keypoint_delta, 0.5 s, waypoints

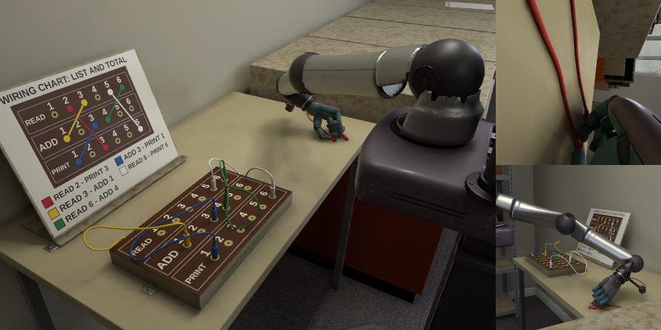R 276 610 1147, 19 67 -72, 97 -1 24, 0, tips 17 36 105, 18 59 107, 6 43 70, -9 40 62, -21 40 56. Base. Camera 612, 0 52 85, 100 0 0

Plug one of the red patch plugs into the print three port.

R499495499503500501494501499t502509495i502490496m500500495r500500496l500501496 B500500500
